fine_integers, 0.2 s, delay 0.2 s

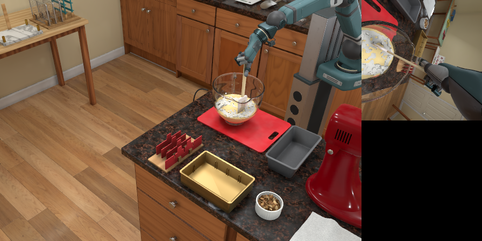R -31 -715 1208, -63 -52 -57, 72 -66 -20, 0, tips 66 95 79, 23 46 59, 5 44 53. Base. Camera 968 -1634 1915, -66 45 -60, 55 83 1
-3081,-71529,120762,23409,11860,-13313,0,6592,9484,7936,2296,4579,5910,507,4445,5347,0,0,0

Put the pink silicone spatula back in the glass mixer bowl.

-8366,-73292,120348,22228,12275,-15271,0,6451,9538,7976,2296,4682,5815,507,4537,5322,-8,-1,2
